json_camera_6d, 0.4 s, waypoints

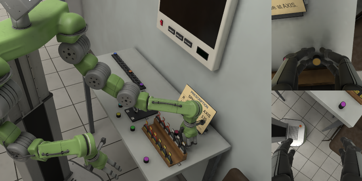R -145 342 1135, 17 57 80, 92 21 -34, 126, tips 18 -74 147, 18 74 147, -18 74 147, -18 -74 147. L 271 274 1363, 4 75 66, 35 61 -71, 11, tips 18 15 145, 18 -12 144, -18 -19 146, -18 19 146. Base. Camera 1100, 3 -77 -64
{"right": {"position": [-0.145, 0.342, 1.135], "rotation": [0.361, -0.793, 0.491, 0.917, 0.207, -0.340], "gripper": 0.126, "thumb": [0.018, -0.074, 0.147], "index": [0.018, 0.074, 0.147], "middle": [-0.018, 0.074, 0.147], "ring": [-0.018, -0.074, 0.147]}, "left": {"position": [0.271, 0.274, 1.363], "rotation": [0.936, -0.258, 0.241, 0.351, 0.611, -0.710], "gripper": 0.011, "thumb": [0.018, 0.015, 0.145], "index": [0.018, -0.012, 0.144], "middle": [-0.018, -0.019, 0.146], "ring": [-0.018, 0.019, 0.146]}, "base": [0.000, 0.000, 0.000]}

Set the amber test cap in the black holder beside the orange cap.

{"right": {"position": [-0.145, 0.342, 1.135], "rotation": [0.361, -0.793, 0.491, 0.917, 0.206, -0.340], "gripper": 0.126, "thumb": [0.018, -0.074, 0.147], "index": [0.018, 0.074, 0.147], "middle": [-0.018, 0.074, 0.147], "ring": [-0.018, -0.074, 0.147]}, "left": {"position": [0.271, 0.260, 1.352], "rotation": [0.936, -0.258, 0.241, 0.351, 0.611, -0.710], "gripper": 0.020, "thumb": [0.018, 0.018, 0.147], "index": [0.018, -0.018, 0.146], "middle": [-0.018, -0.018, 0.147], "ring": [-0.018, 0.018, 0.147]}, "base": [0.000, 0.000, 0.000]}
